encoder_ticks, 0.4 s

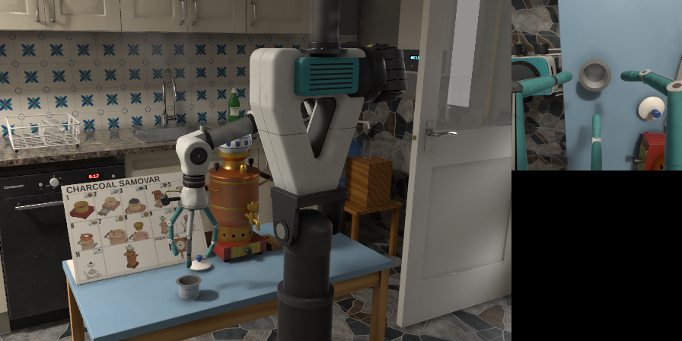R joints 75 16 -104 92 -106 69 -68, 416 73 120, 2 6 -100, 85 -53 -2, 86, tips 0 -49 199, 43 24 199, -43 24 199. Torso joints 480. Base. Camera -771 620 698, 82 -52 -25, -54 -84 1
2904,2234,865,3096,840,2839,1275,86,0,-49,199,43,24,199,-43,24,199,480,0,0,2048

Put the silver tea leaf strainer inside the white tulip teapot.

2886,2185,849,3038,841,2855,1250,86,0,-50,199,43,24,199,-43,25,199,480,0,0,2048
